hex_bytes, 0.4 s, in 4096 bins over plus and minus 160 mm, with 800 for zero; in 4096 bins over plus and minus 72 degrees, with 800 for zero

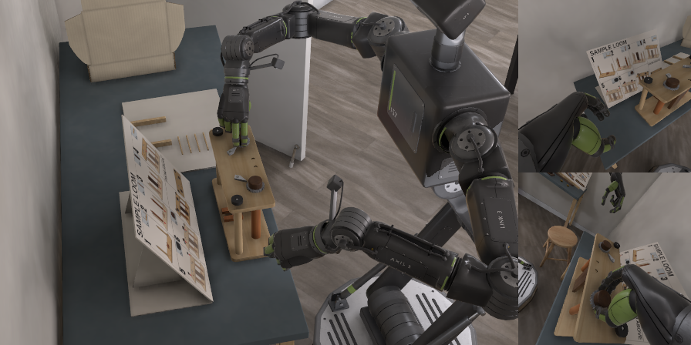R -50 1208 1439, 0 100 -2, -7 -2 -100, 26, tips 15 26 124, 23 66 125, 6 66 123, -10 42 56, -22 42 51. L 61 1182 1037, 0 89 46, 100 -2 4, 36, tips 15 -21 124, 24 -73 126, 6 -72 125, -10 -40 66, -21 -39 59. Base. Camera 1410, 0 68 73, 100 0 0

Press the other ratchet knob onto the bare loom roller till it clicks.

7EE800764800800800E2D8008008008008008008008008008008008008008008007FC7F08058008008009F3800800800800800800800800800800800800800800800800800800
